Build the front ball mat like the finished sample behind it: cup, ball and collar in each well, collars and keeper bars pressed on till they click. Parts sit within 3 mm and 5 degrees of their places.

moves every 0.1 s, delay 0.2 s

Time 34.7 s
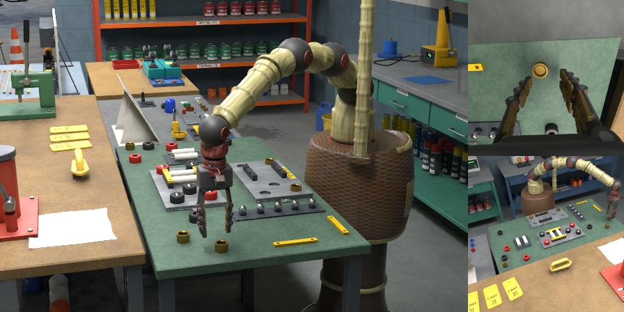C518 R490698685500600501403500475058e549590765

hold
R507500498
R512501496
R512501496
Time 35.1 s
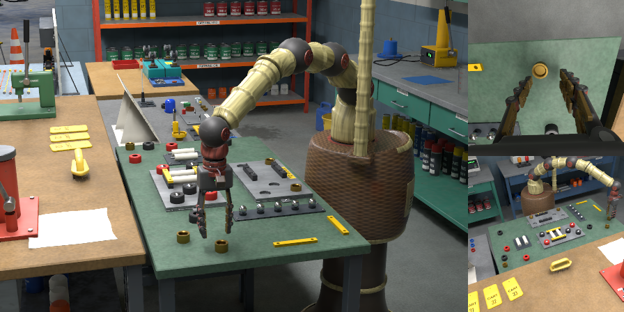C518 R490698685500600500403500475058e549590765

R509501498
R505505500
R503510501
R501512501
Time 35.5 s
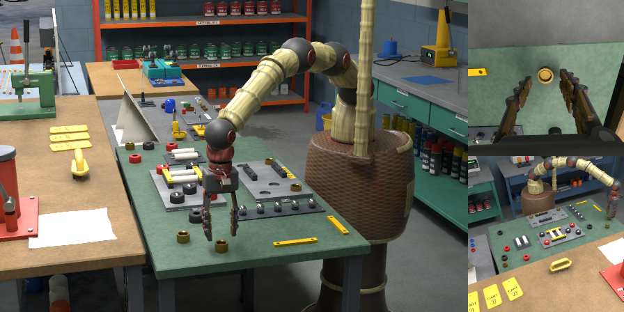C518 R494699683500600500403500475058e551590764

R501511500500500500486
R501508500
R502505501
R502501501
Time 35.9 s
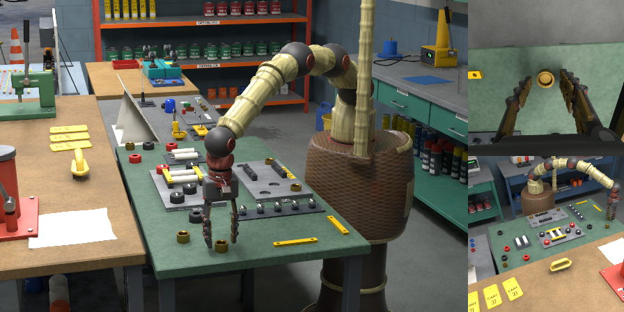C518 R494705683500600500403500475058e550593763

hold
hold
R501498501500500500484
hold
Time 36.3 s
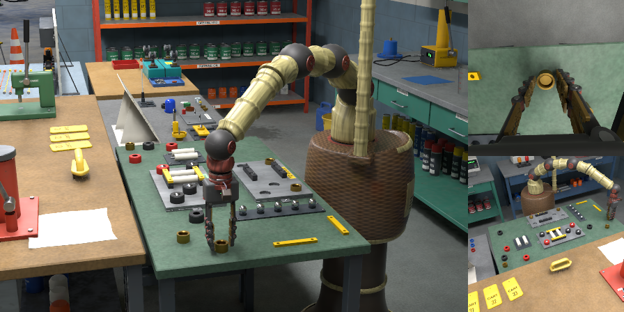C518 R494706683500600500403500475044e550594763

hold
hold
hold
hold
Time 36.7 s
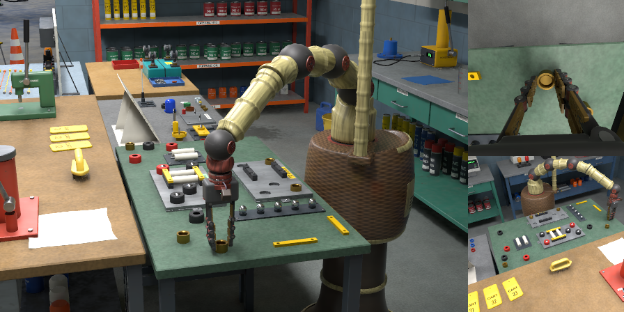C518 R494706683500600500403500475036e550594763

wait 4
R502497502
hold
R502497501
hold
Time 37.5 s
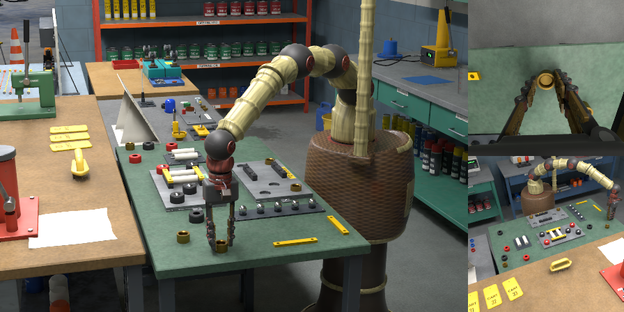C518 R494706683500600500403500475036e550594763

hold
R501489501
R502479502
R503467506
R506463514
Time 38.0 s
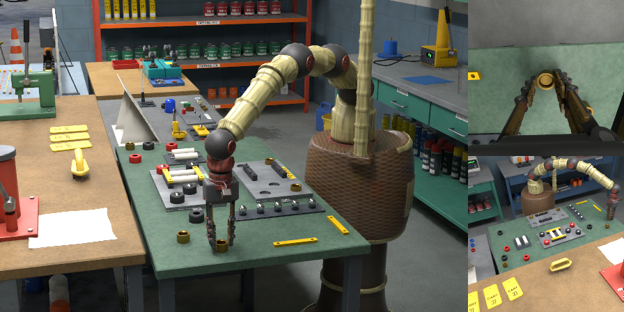C518 R494705684500600501403501475036e550593763

R511466528
R516476542
R518486551
R518493553
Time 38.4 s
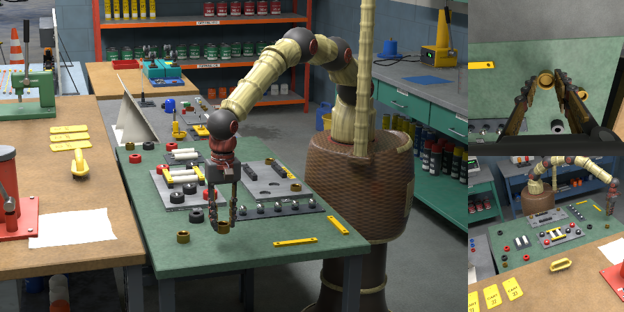C518 R496692689500600500403500475036e553580769

R518497552
R519499552
R519498552
R519498553
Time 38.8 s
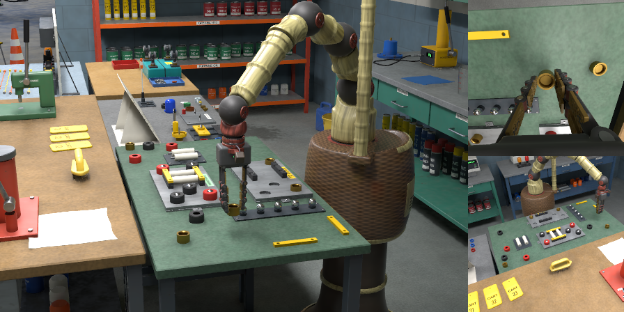C518 R503689711500600499403500475036e559563782

R519497553
R519498553
R519498552
R518498552
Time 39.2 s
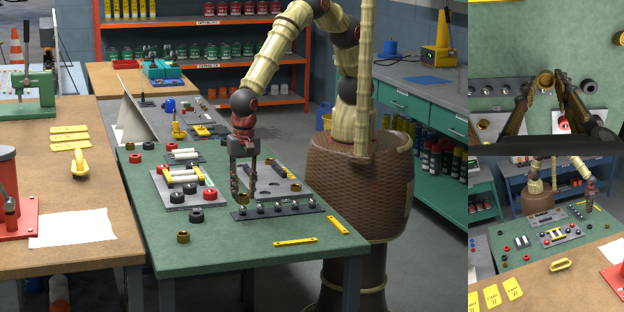C518 R510689733500600500403500475036e564552795

R518498552
R519498552
R519499552
R519500551
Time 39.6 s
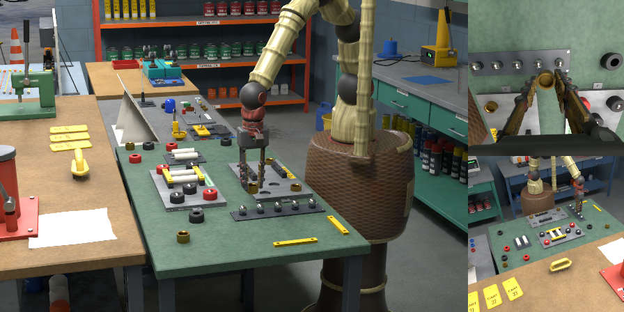C518 R518689755500600500403500475036e570544807

R518504551
R517509548
R512517534
R507522517
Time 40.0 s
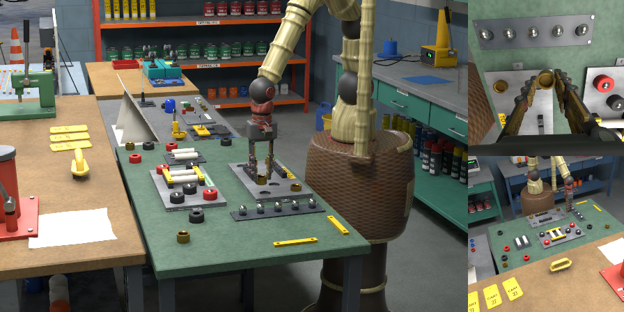C518 R525690777500600500403500475036e576539819

R502519505
R501511501
R501504501
hold
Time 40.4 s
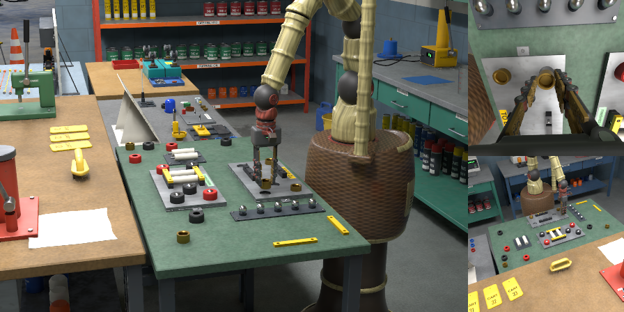C518 R528698787500600500403501475036e574541820

hold
R501498500
hold
hold
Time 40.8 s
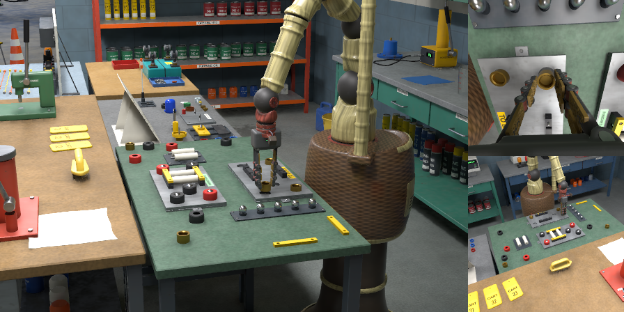C518 R528700787500600501403500475036e573542819

hold
hold
R501499501
R502501500
R502503499
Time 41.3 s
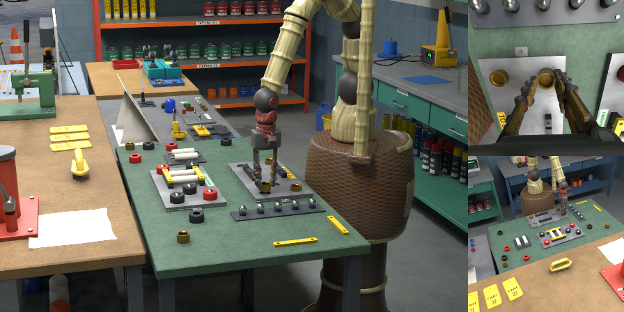C518 R528700787500600501403500475036e573542819

R501503499
R501503500
R501503501
R502503501
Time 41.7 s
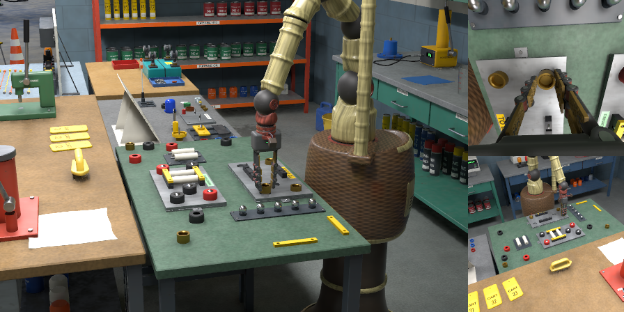C518 R528702786500600501403500475036e572543818

R502503501
R501502501
R501501501
hold
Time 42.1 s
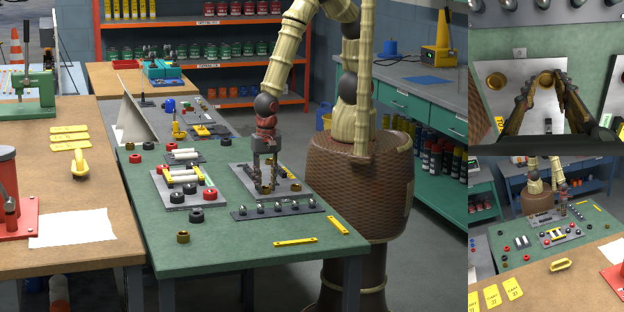C518 R528704786500600501403500475036e571544817

hold
hold
hold
R501498500
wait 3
R501499500499500500513
hold
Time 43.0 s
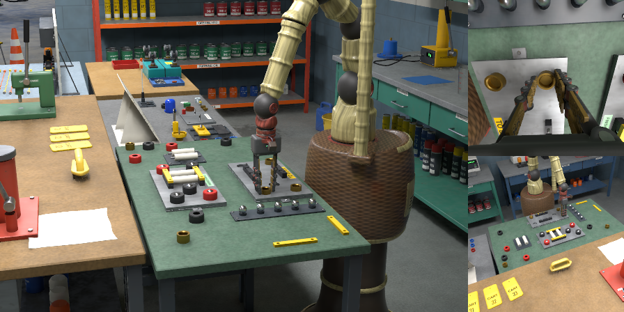C518 R528705786500600501403500475036e570544817

hold
hold
hold
hold
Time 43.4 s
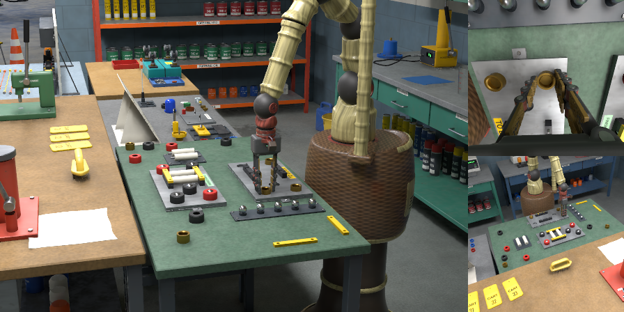C518 R528705786500600500403500475038e570544817

hold
hold
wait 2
R501489501
R500480500500500500509
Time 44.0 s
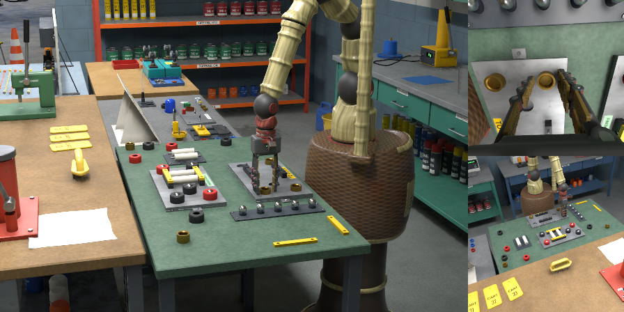C518 R528705786500600500403500475049e570544817

R495471493
R488469483
R477475470
R470486460501500500500
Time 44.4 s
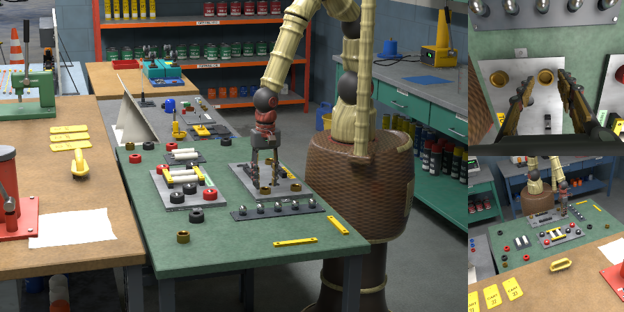C518 R528700786500600500403500475049e574541820

R466494455
R466497455
R466498457
R466497457
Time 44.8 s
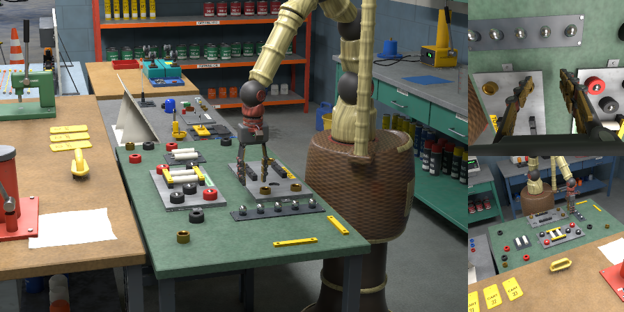C518 R515691769500600501403501475058e569543813

R466498456
R466498455
R466499456
R466498456
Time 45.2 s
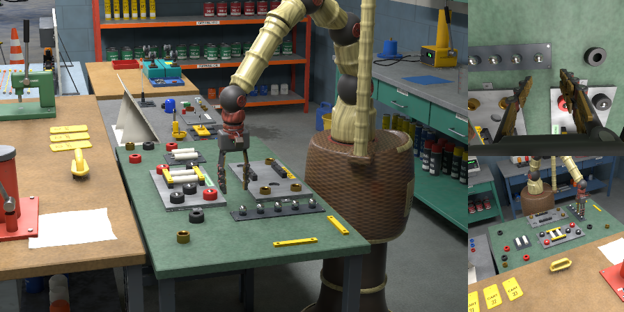C518 R500691750501600501403501475058e559552802

R466498456
R466497456
R466498456
R466499456
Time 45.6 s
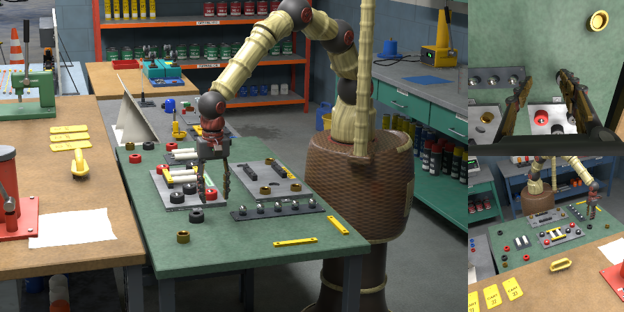C518 R485691731501600501403501475058e550564791

R467500457
R469501459
R476506468
R483512478
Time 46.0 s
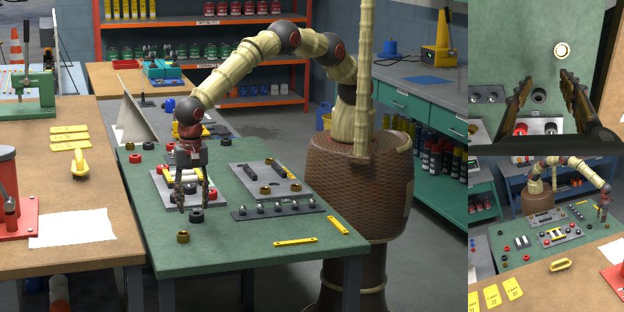C518 R470692712501600501403501475058e540581780

R492513489
R498509497
R502504501
R502500502
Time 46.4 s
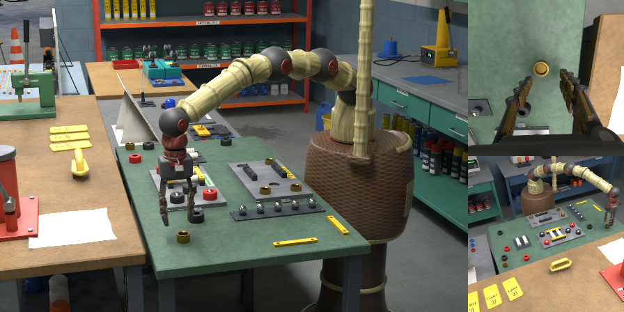C518 R462697701501600501403501475058e535598773

hold
hold
R507500498
R512500496
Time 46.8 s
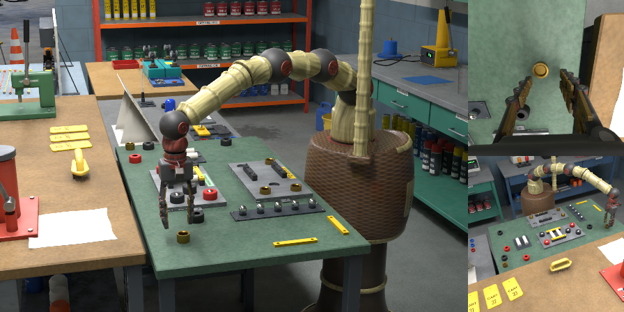C518 R462698701500600500403500475058e535599773

R512500496
R509501497
R505505499
R503510500
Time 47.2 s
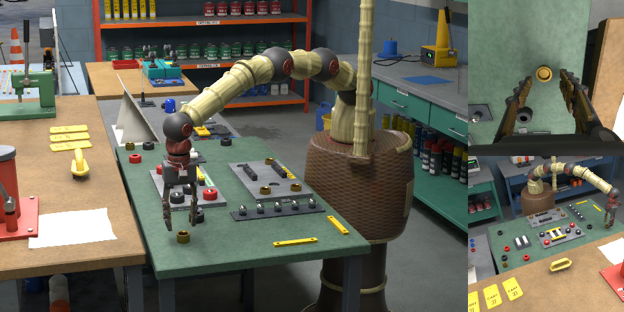C518 R465699699500600500403500475058e536598772

R501512501
R501511501500500501486
R502508502
R503505502
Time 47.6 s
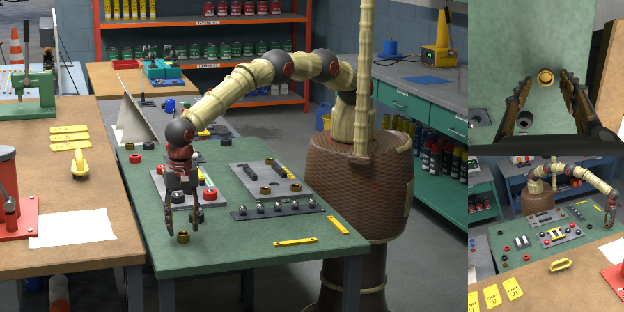C518 R466702699500600500403500475058e536600771

R502501501
hold
hold
R501498501499500500484
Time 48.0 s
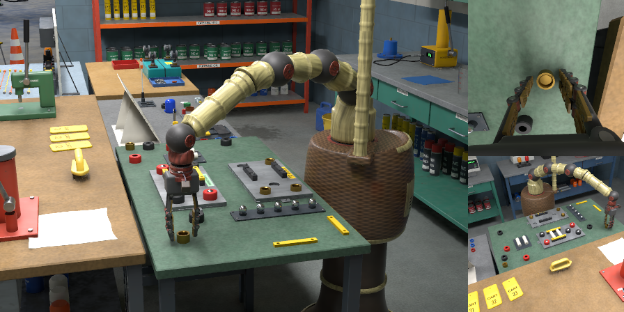C518 R466706699500600501403500475052e536601771

hold
R502498502500500500500
hold
hold
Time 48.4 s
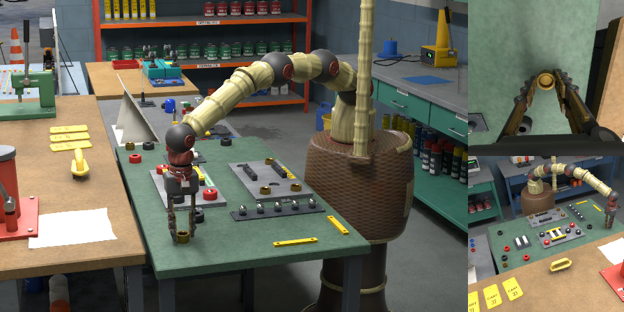C518 R466707699500600500403500475038e536601771

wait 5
R502497501
hold
hold
R502488501
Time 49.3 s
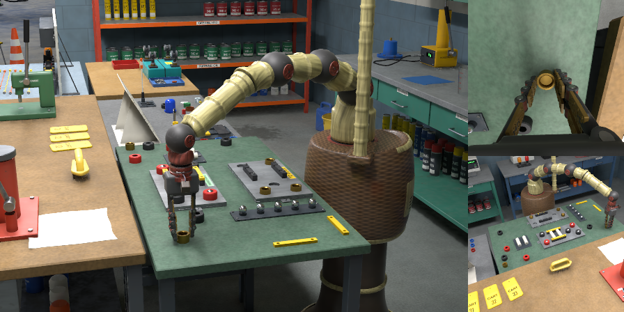C518 R466707699500600500403500475036e536601771

R502479502
R503467506
R506463514
R509466529
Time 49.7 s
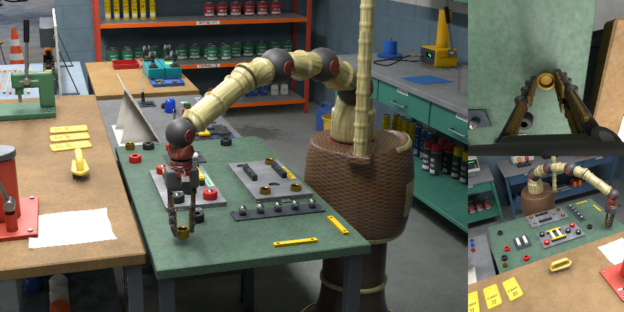C518 R466701699500600500403500475036e536599771

R513475543
R515486551
R516492552
R516497552
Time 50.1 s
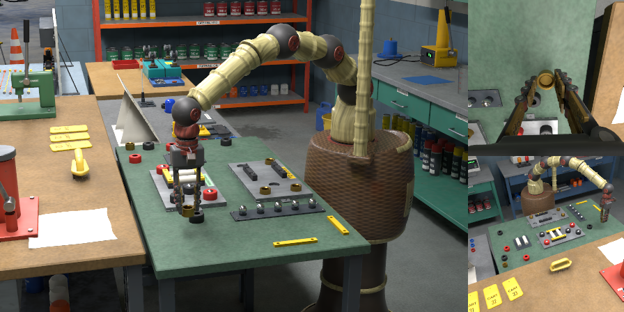C518 R470690713499600499403499475036e540581779

R515498552
R516498553
R516498553
R516497553
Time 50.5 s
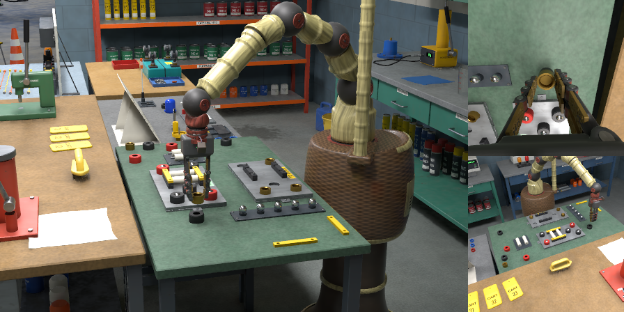C518 R475689735499600500403499475036e545566792

R516497552
R516498552
R516498552
R515498552
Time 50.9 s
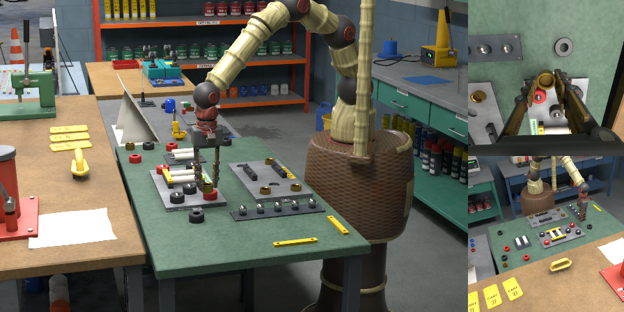C518 R481689754499600499403499475036e550556804

R515498553
R516498553
R516497552
R516498552
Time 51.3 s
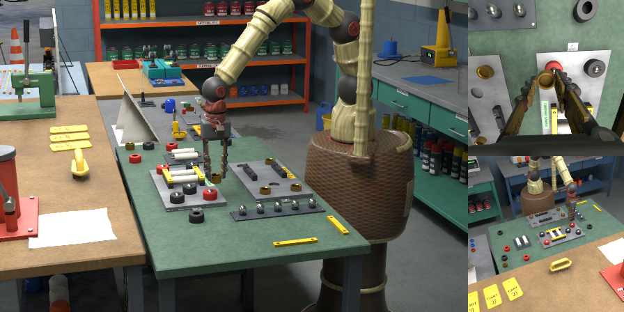C518 R488689779499600500403499475036e555549816

R515498552501500499500
R515498552
R515498552
R515498552
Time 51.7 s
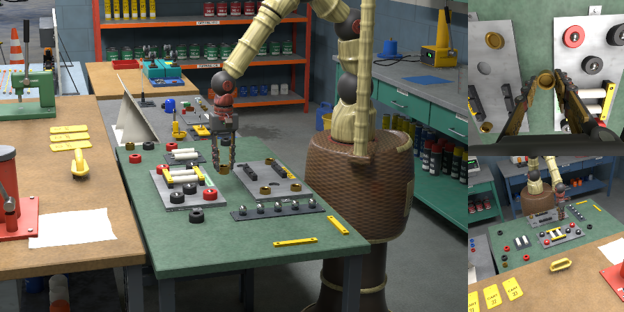C518 R494689801500600500403500475036e561543827

R515498552
R515498553
R515498553
R515498552
